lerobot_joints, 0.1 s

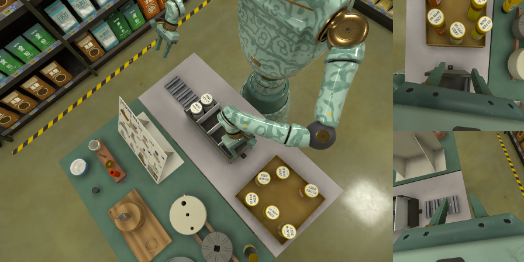R joints 34 86 -60 132 44 -58 -96, 410 -366 217, 64 0 -77, 1 -100 0, 50. L joints 67 36 -77 100 108 -141 15, 457 247 194, 5 41 -91, 99 -15 -1, 61. Torso joints 430. Base. Camera 656 395 1173, -11 -33 -94, -76 64 -13
{"right_j1.pos": 34.3, "right_j2.pos": 86.2, "right_j3.pos": -59.6, "right_j4.pos": 132.0, "right_j5.pos": 44.2, "right_j6.pos": -57.8, "right_j7.pos": -96.4, "right_grip.pos": 45, "left_j1.pos": 66.5, "left_j2.pos": 36.1, "left_j3.pos": -77.3, "left_j4.pos": 100.0, "left_j5.pos": 107.9, "left_j6.pos": -140.7, "left_j7.pos": 14.6, "left_grip.pos": 56, "t1.pos": 429.7, "forward.pos": 0.0, "left.pos": 0.0, "turn_left.pos": 0.0}

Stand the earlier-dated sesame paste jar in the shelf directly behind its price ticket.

{"right_j1.pos": 34.3, "right_j2.pos": 86.2, "right_j3.pos": -59.6, "right_j4.pos": 132.0, "right_j5.pos": 44.1, "right_j6.pos": -57.9, "right_j7.pos": -96.4, "right_grip.pos": 45, "left_j1.pos": 60.6, "left_j2.pos": 42.5, "left_j3.pos": -71.2, "left_j4.pos": 102.5, "left_j5.pos": 95.9, "left_j6.pos": -136.0, "left_j7.pos": -4.1, "left_grip.pos": 56, "t1.pos": 429.7, "forward.pos": 0.1, "left.pos": 0.0, "turn_left.pos": 0.0}
